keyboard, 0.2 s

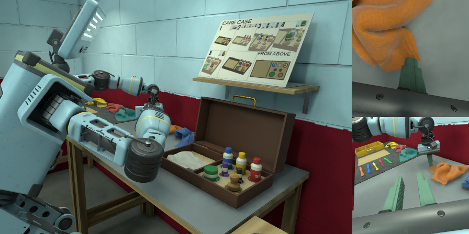R -134 266 1148, -24 13 96, 97 0 24, 24. L -129 437 1519, 1 100 1, -99 1 -13, 0. Base. Camera 477, 1 25 97, 100 -3 0

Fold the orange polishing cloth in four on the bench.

L> w1 q2 z15
